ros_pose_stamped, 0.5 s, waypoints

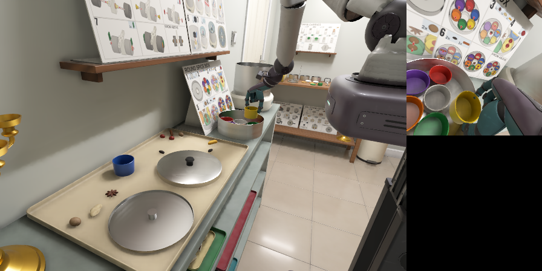R 418 -417 98, 0 0 -100, 87 -49 0, 35, tips 15 13 124, 15 81 125, 6 45 63, -10 43 56, -22 42 51. Base. Camera 199 620 400, 38 -84 -40, -90 -43 4
pose: {position: {x: 0.4180, y: -0.4165, z: 0.0983}, orientation: {x: -0.863, y: -0.505, z: 0.000, w: 0.003}}
gripper: {position: 0.0348}
thumb: {thumb_x: 0.0152, thumb_y: 0.0129, thumb_z: 0.1243}
index: {index_x: 0.0150, index_y: 0.0805, index_z: 0.1252}
middle: {middle_x: 0.0064, middle_y: 0.0448, middle_z: 0.0630}
ring: {ring_x: -0.0100, ring_y: 0.0426, ring_z: 0.0561}
little: {little_x: -0.0218, little_y: 0.0415, little_z: 0.0514}
base: {forward: 0.0000, left: 0.0000, turn_left: 0.000}

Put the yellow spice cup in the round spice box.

pose: {position: {x: 0.4180, y: -0.4165, z: 0.0503}, orientation: {x: -0.866, y: -0.501, z: 0.000, w: 0.001}}
gripper: {position: 0.0194}
thumb: {thumb_x: 0.0160, thumb_y: 0.0274, thumb_z: 0.1223}
index: {index_x: 0.0159, index_y: 0.0653, index_z: 0.1235}
middle: {middle_x: 0.0064, middle_y: 0.0448, middle_z: 0.0629}
ring: {ring_x: -0.0095, ring_y: 0.0414, ring_z: 0.0568}
little: {little_x: -0.0211, little_y: 0.0407, little_z: 0.0522}
base: {forward: -0.0001, left: 0.0000, turn_left: 0.000}
